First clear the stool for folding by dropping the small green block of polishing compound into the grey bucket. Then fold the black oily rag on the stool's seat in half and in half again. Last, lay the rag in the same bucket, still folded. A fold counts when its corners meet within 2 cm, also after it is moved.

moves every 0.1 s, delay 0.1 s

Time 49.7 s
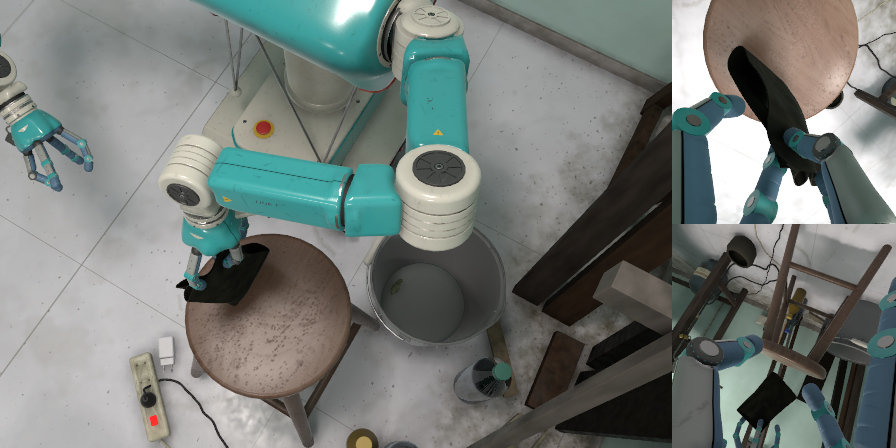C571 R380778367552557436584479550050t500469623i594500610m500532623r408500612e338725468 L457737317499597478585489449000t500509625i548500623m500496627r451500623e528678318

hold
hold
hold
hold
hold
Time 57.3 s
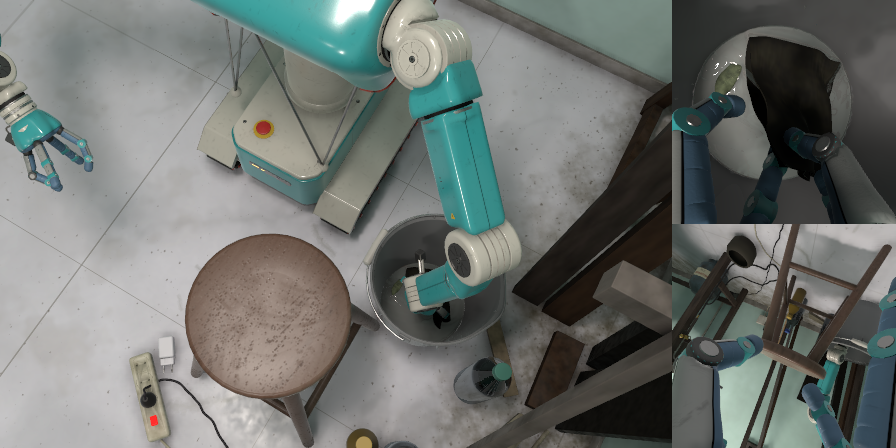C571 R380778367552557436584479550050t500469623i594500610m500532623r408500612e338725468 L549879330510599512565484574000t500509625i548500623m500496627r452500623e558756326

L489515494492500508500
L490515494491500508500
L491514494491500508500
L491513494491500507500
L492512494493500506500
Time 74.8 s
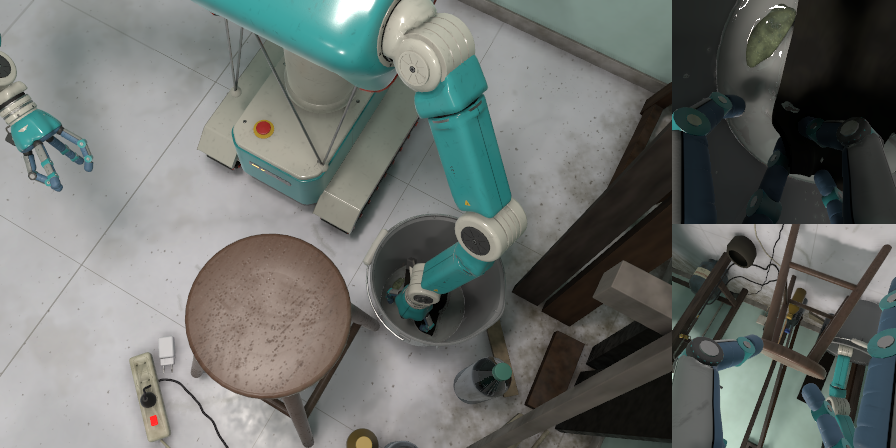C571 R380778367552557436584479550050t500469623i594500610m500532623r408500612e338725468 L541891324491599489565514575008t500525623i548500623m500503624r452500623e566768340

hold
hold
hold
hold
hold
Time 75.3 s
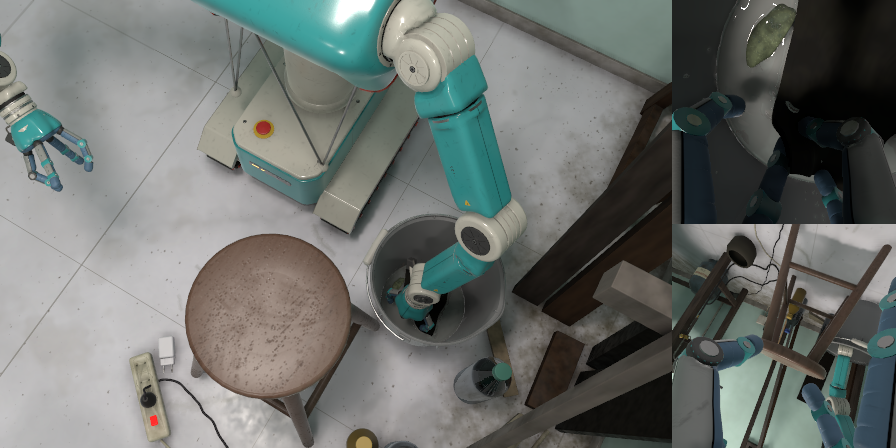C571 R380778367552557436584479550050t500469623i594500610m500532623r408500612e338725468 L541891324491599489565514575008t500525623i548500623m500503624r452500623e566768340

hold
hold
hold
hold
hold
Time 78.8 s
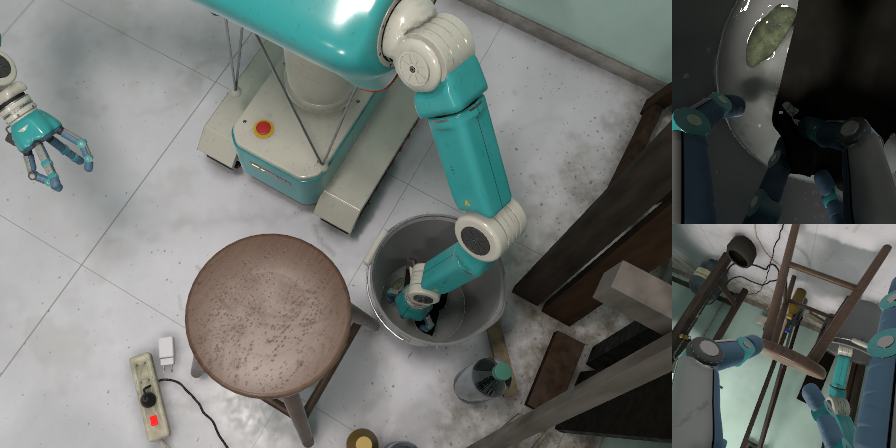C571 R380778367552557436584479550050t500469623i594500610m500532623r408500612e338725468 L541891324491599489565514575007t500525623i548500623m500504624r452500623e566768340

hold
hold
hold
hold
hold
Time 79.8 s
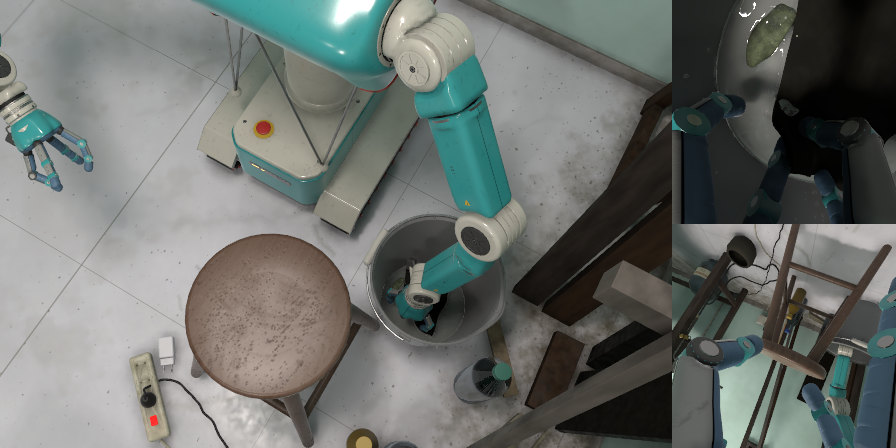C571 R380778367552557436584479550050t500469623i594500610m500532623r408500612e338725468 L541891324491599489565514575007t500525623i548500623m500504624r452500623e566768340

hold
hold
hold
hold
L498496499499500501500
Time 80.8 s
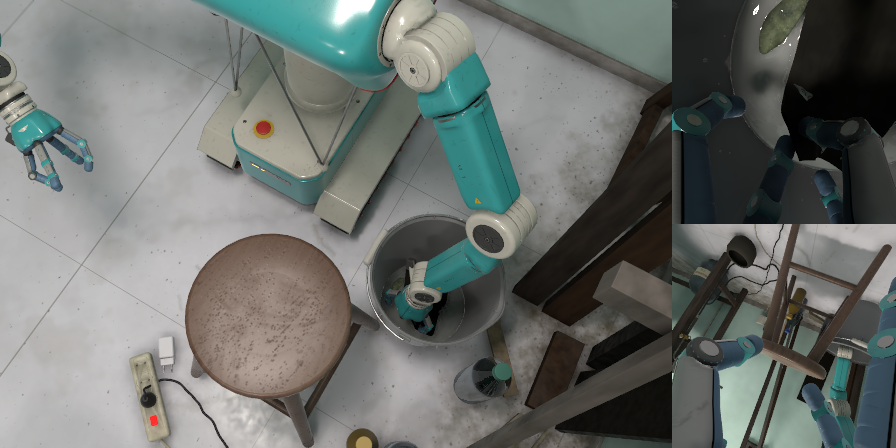C571 R380778367552557436584479550050t500469623i594500610m500532623r408500612e338725468 L540885322487598485564520574007t500525623i548500623m500504624r452500623e572765340

L501472498502500498500e507476484
L502475500503500497500m500497501e502477483
L502486501
hold
hold
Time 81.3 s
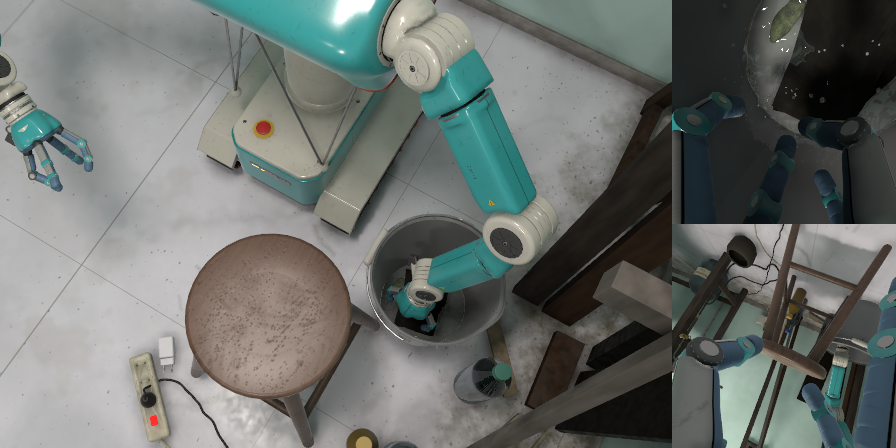C571 R380778367552557436584479550050t500469623i594500610m500532623r408500612e338725468 L540875322489599488565517574006t500525623i548500623m500505623r452500623e575756335

Lm500497502
hold
hold
Lm500497501
Lm500497501
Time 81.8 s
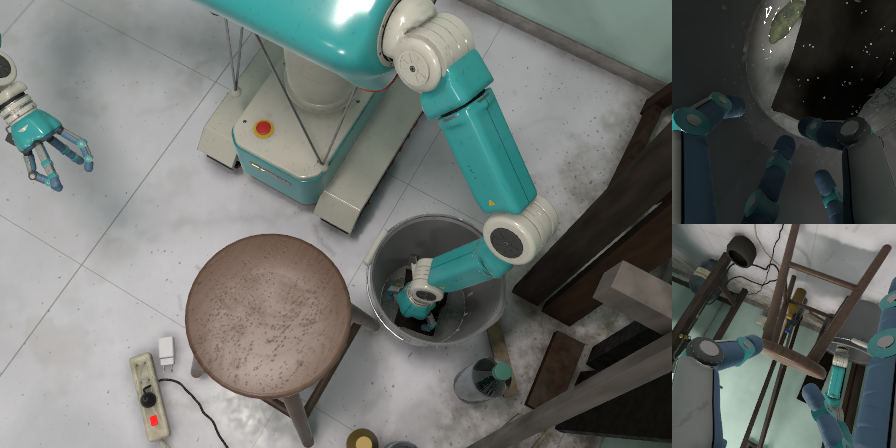C571 R380778367552557436584479550050t500469623i594500610m500532623r408500612e338725468 L540875322489599488565517574008t500525623i548500623m500503624r452500623e575756335

Lm500497501
Lm500497501
Lm500497501
Lm500497501
Lm500497501
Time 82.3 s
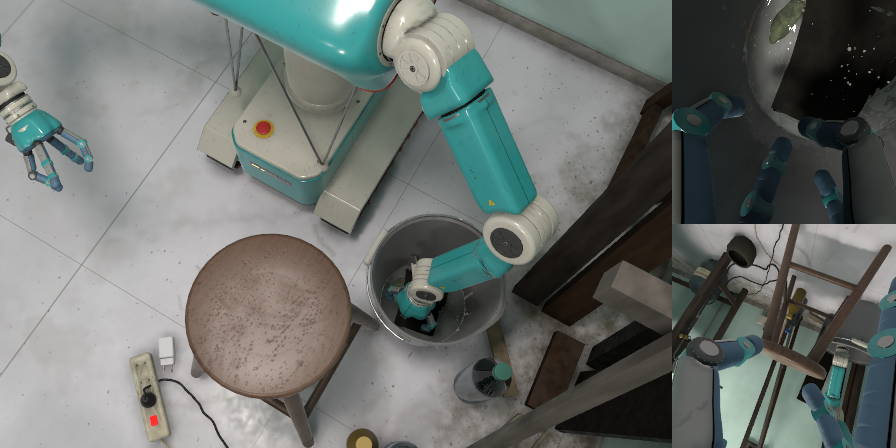C571 R380778367552557436584479550050t500469623i594500610m500532623r408500612e338725468 L540875322489599488565517574012t500525623i548500623m500499625r452500623e575756335

Lm500497501
Lm500497501
Lm500497501
Lm500496501
hold
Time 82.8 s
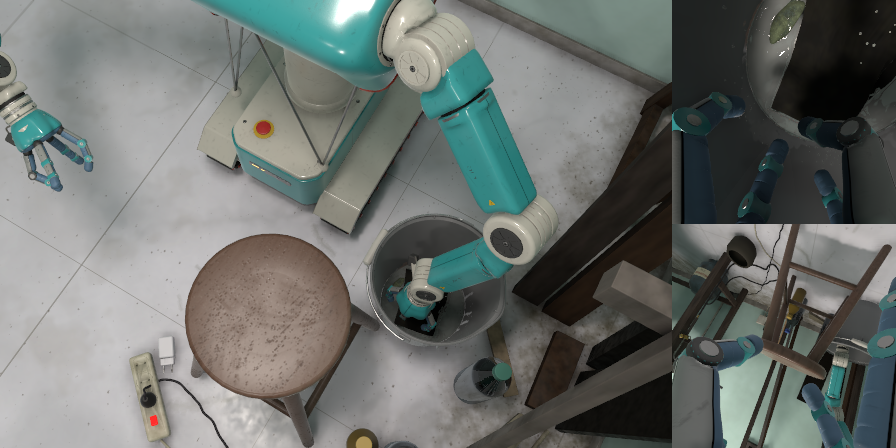C571 R380778367552557436584479550050t500469623i594500610m500532623r408500612e338725468 L540875322489599488565517574016t500525623i548500623m500495627r452500623e575756335

Lm500496501
hold
Lm500496500
Lm500496500
hold
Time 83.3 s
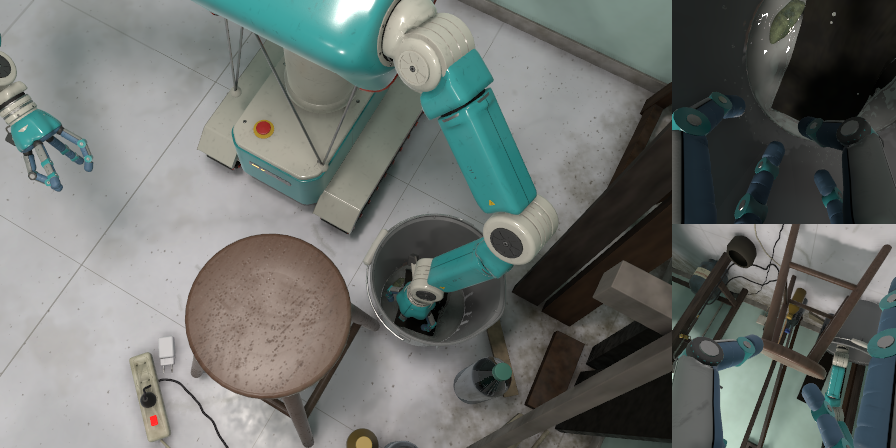C571 R380778367552557436584479550050t500469623i594500610m500532623r408500612e338725468 L540875322489599488565517574020t500524623i548500623m500491627r452500623e575756335

Lm500496500
Lm500496500
hold
Lm500496500
Lm500496500
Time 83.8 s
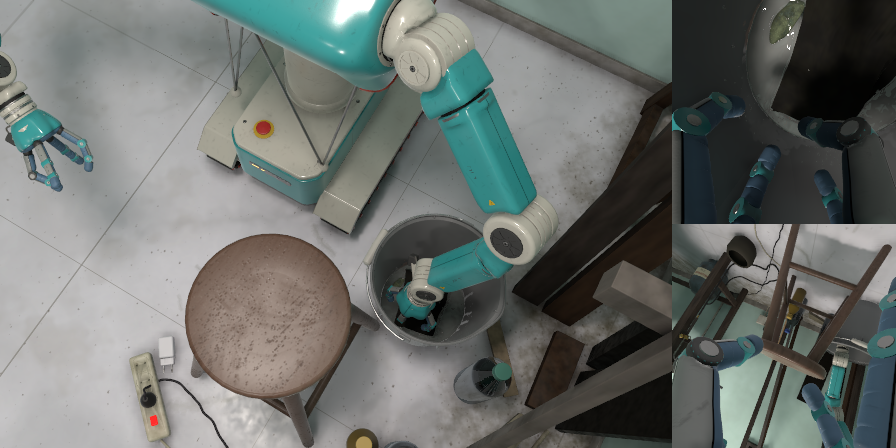C571 R380778367552557436584479550050t500469623i594500610m500532623r408500612e338725468 L540875322489599488565517574025t500524623i548500623m500486627r452500623e575756335

hold
Lm500496500
Lm500496500
hold
Lm500496500
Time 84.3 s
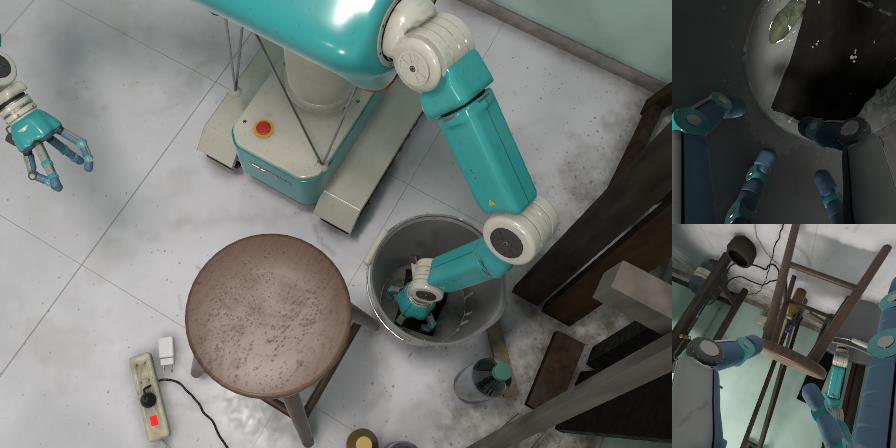C571 R380778367552557436584479550050t500469623i594500610m500532623r408500612e338725468 L540875322489599488565517574030t500524623i548500623m500481627r452500623e575756335

hold
L502492501501500499500m500496499
L504480503503500498500
L507466504505500496500m500496499
L509454505507500495500
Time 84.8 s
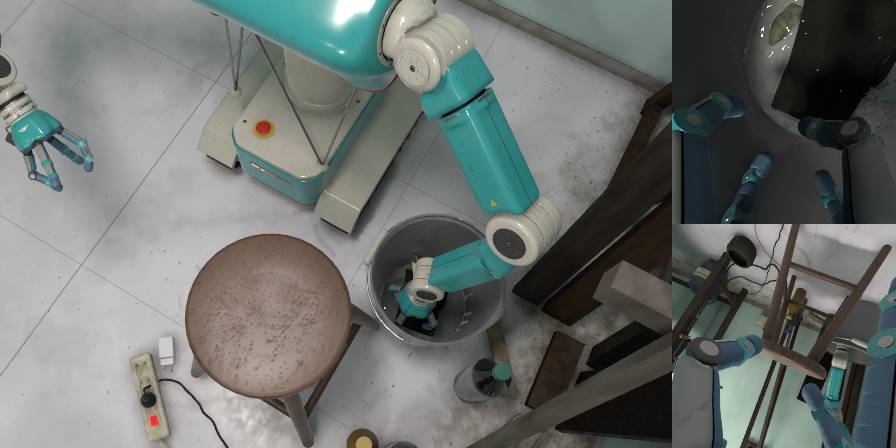C571 R380778367552557436584479550050t500469623i594500610m500532623r408500612e338725468 L541870323491599491565513575035t500524623i548500623m500477626r452500623e577749332

L511445508510500495500m500496499
L512440510512500496500
L513437508514500497500m500497499
L512437504514500498500m500497499
L509440498514500499500
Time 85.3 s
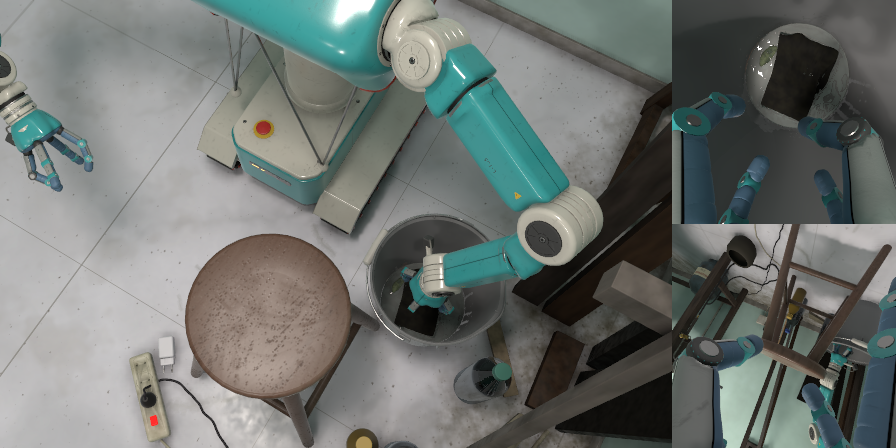C571 R380778367552557436584479550050t500469623i594500610m500532623r408500612e338725468 L548840327498599511566493575039t500524623i548500623m500472625r452500623e583720327

L507444492513500500500m500499499
L504453490511500501500m500501499
L502466492509500501500m500501499
L502480495506500500500
L501491498
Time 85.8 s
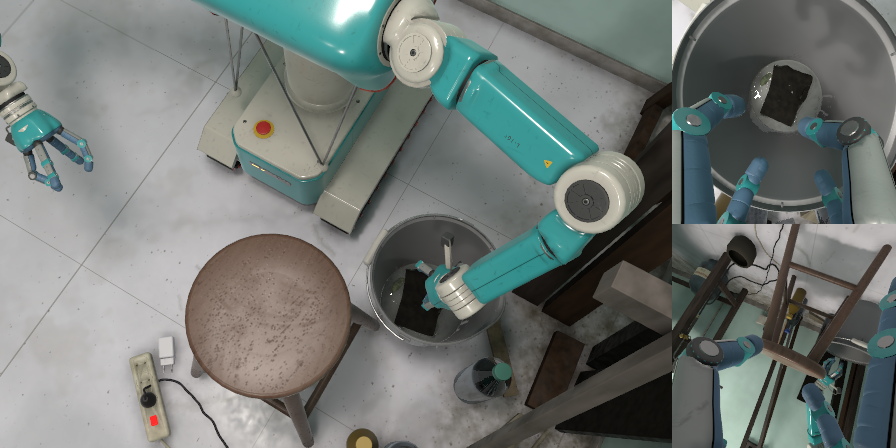C571 R380778367552557436584479550050t500469623i594500610m500532623r408500612e338725468 L550816324497595530566479572039t500524623i548500623m500472623r452500623e588706332

hold
hold
hold
hold
hold
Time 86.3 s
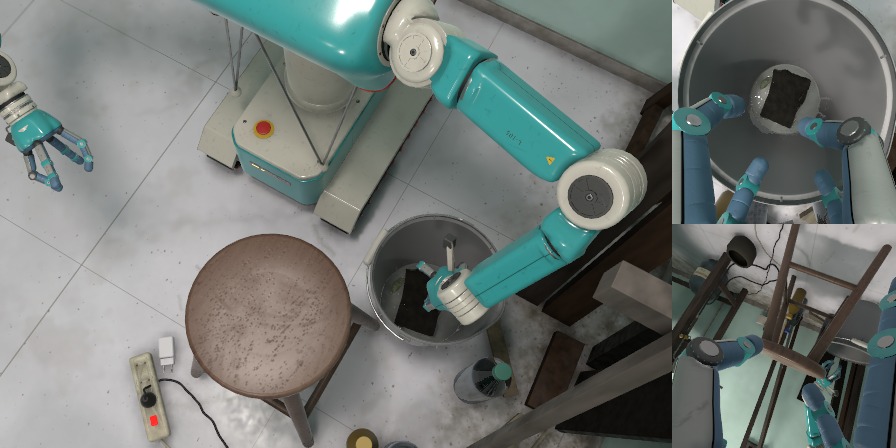C571 R380778367552557436584479550050t500469623i594500610m500532623r408500612e338725468 L551815324498595531566478572039t500524623i548500623m500472623r452500623e588706332

L501500500
hold
hold
hold
hold
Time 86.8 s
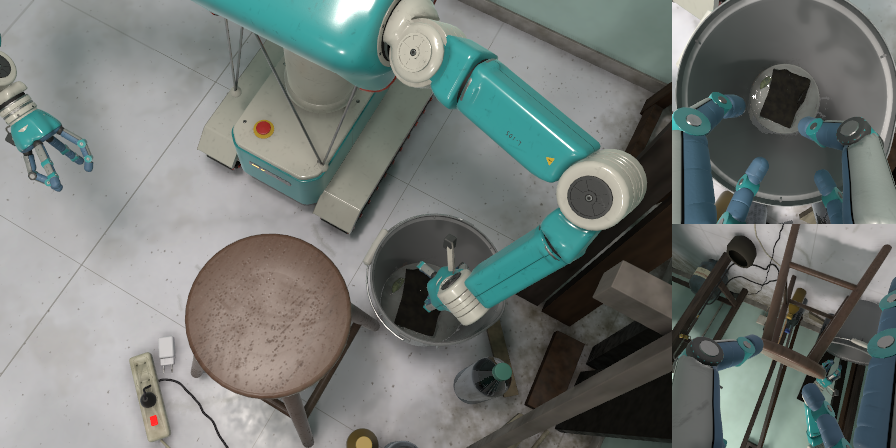C571 R380778367552557436584479550050t500469623i594500610m500532623r408500612e338725468 L551815324498595531566478572039t500524623i548500623m500472623r452500623e588706332

hold
hold
hold
hold
hold
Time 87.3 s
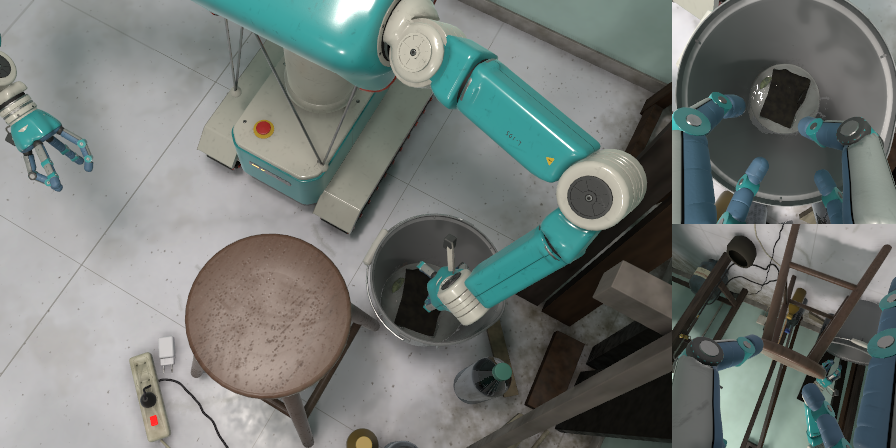C571 R380778367552557436584479550050t500469623i594500610m500532623r408500612e338725468 L551815324498595531566478572039t500524623i548500623m500472623r452500623e588706332

hold
hold
hold
hold
hold
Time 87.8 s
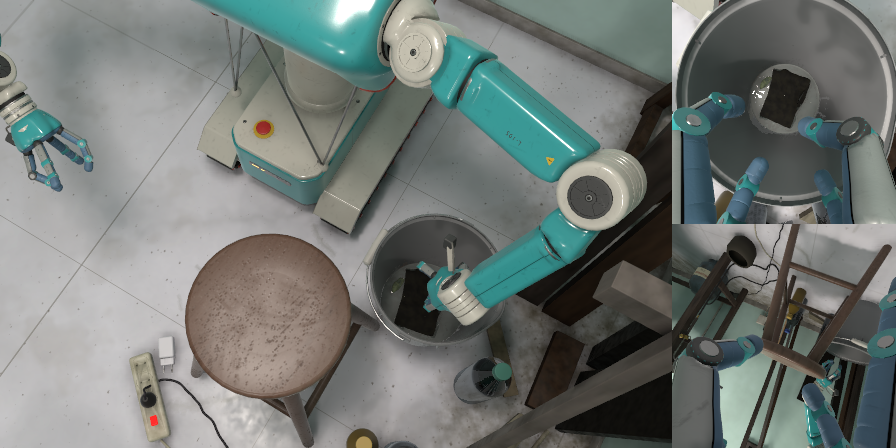C571 R380778367552557436584479550050t500469623i594500610m500532623r408500612e338725468 L551815324498595531566478572039t500524623i548500623m500472623r452500623e588706332

hold
hold
hold
hold
hold
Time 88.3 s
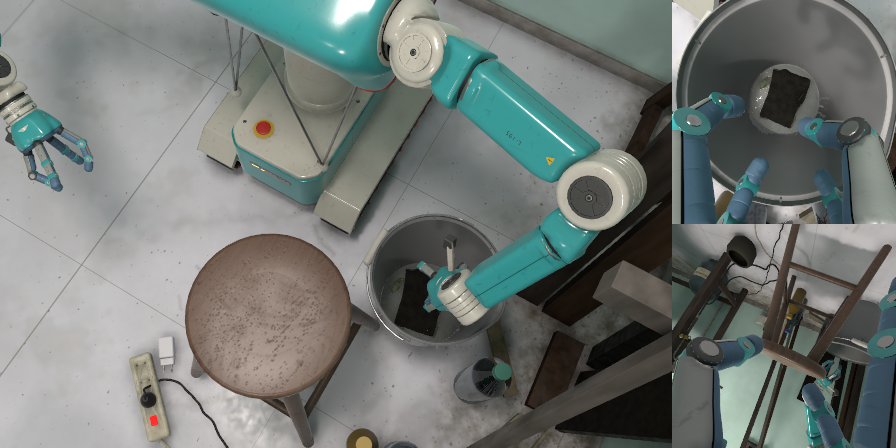C571 R380778367552557436584479550050t500469623i594500610m500532623r408500612e338725468 L551815324498595531566478572039t500524623i548500623m500472623r452500623e588706332

hold
hold
hold
hold
hold
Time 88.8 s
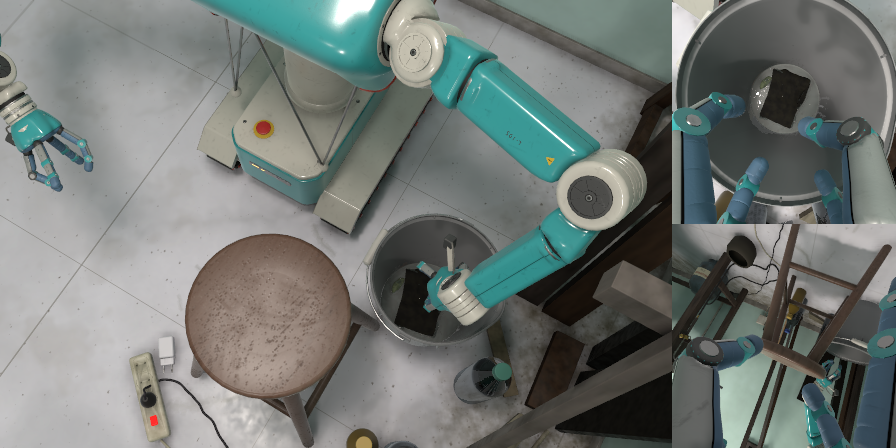C571 R380778367552557436584479550050t500469623i594500610m500532623r408500612e338725468 L551815324498595531566478572039t500524623i548500623m500472623r452500623e588706332

hold
hold
hold
hold
hold
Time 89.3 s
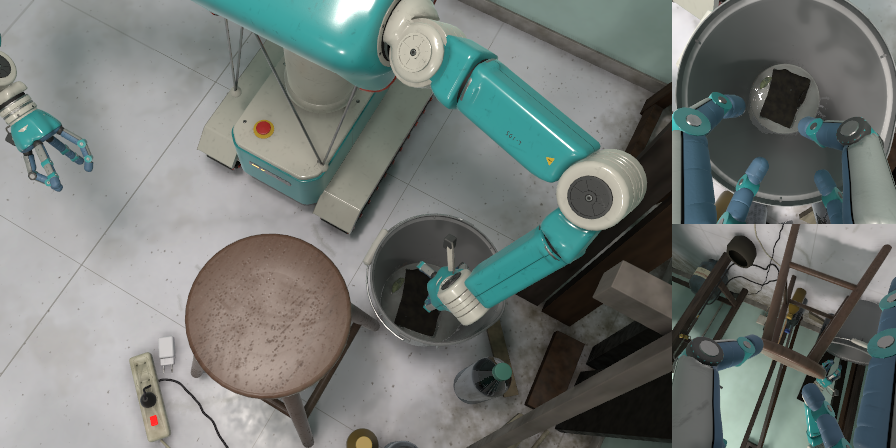C571 R380778367552557436584479550050t500469623i594500610m500532623r408500612e338725468 L551815324498595531566478572039t500524623i548500623m500472623r452500623e588706332

hold
hold
hold
hold
hold
